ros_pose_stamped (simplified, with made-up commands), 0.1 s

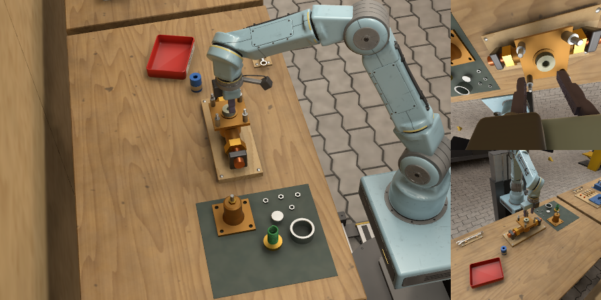R 518 -213 166, -1 0 -100, 0 -100 0, 46. Base. Camera 693 1013 1480, -8 -64 -77, -98 18 -5
pose: {position: {x: 0.5178, y: -0.2130, z: 0.1665}, orientation: {x: -1.000, y: 0.000, z: 0.005, w: 0.002}}
gripper: {position: 0.0461}
base: {forward: 0.0000, left: 0.0000, turn_left: 0.000}

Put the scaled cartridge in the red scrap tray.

pose: {position: {x: 0.5194, y: -0.2293, z: 0.1517}, orientation: {x: -1.000, y: 0.000, z: 0.005, w: 0.001}}
